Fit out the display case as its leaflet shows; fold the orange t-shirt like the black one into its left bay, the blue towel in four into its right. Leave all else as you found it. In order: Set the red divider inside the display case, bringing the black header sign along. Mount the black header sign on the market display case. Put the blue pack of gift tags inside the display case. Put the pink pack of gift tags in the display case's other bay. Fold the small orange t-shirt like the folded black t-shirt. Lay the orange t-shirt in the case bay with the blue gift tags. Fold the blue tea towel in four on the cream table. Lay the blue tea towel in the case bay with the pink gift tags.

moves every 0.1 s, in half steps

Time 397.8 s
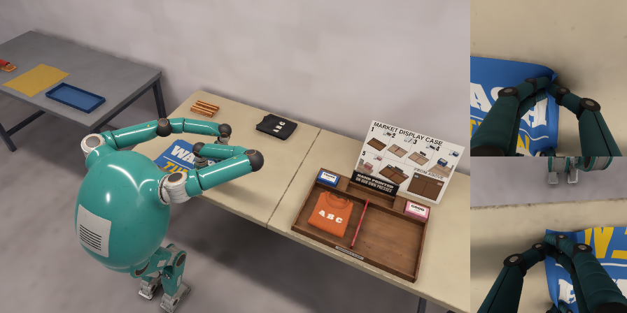C545 R452837541499600500413499548000t500498645i512501646m488501646e513758502 L470837583484598509586519453000t500507643i512493645m488492646e406770572

R516504491
R514504492
hold
hold
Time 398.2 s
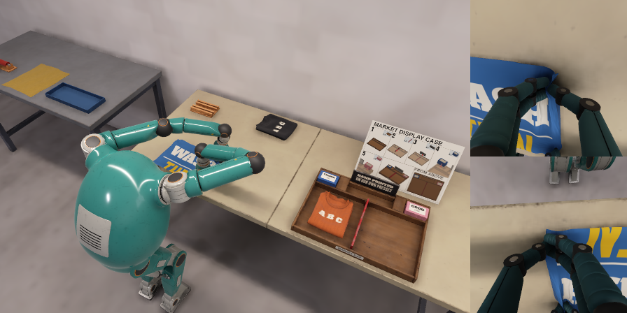C545 R455837540499600500412499548000t500498645i512501646m488501646e514758499 L470837583484598509586519453000t500507643i512493645m488492646e406770572

R501502497
R502498496t500507496i500496498m500495497
R502494496t500497498i500504499m500504499
R502490499499500498500t500488500i500512500m500513500
R501490502t500485501i500514501m500515501
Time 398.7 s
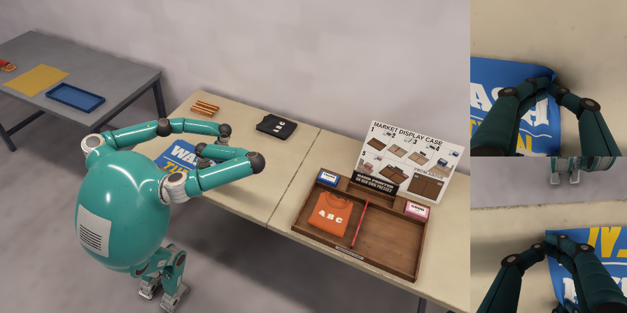C545 R455836539500600500413500548000t500496644i512503645m488503645e514757499 L470837583484598509586519453000t500507643i512493645m488492646e406770572

R498494501
R498496501t500496501i500504501m500504501
R498496501501500502500t500492500i500509500m500509500 Lm500505498
R498498504t500491500i500509500m500509500
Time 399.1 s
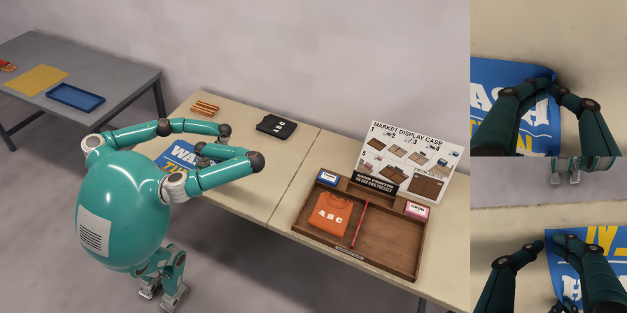C545 R455835539500600500413500548015t500483646i512515647m488516647e513756499 L470837583484598509586519453000t500507643i512493645m488492646e406770572

R497500502501500502500
R497500502501500502500t500498500i500503500m500502500
R497500502501500502500t500493500i500508500m500508500
R495500503501500502500t500493500
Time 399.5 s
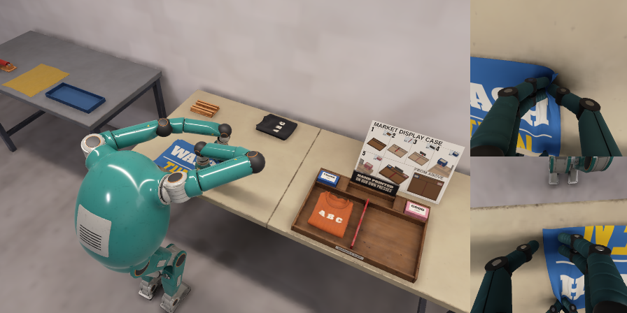C545 R454835540499600501413499548031t500475646i512524647m488524647e513757499 L470837583484598509586519453000t500507643i512493645m488492646e406770572

R495502503501500502500
R498504504501500502500
R499502503
hold
